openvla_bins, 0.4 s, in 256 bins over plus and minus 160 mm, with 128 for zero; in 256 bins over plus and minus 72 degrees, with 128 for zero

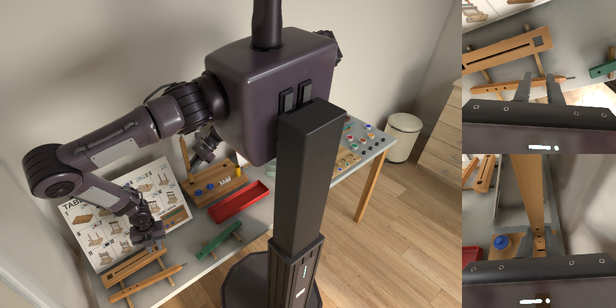R -185 66 1322, -63 77 6, -57 -51 64, 17. L -274 337 1042, 6 75 66, 97 -20 13, 24. Base. Camera 1797, -7 -75 -66

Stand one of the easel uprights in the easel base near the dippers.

128 133 132 128 127 127 0 128 128 128 128 128 128 56 128 128 128
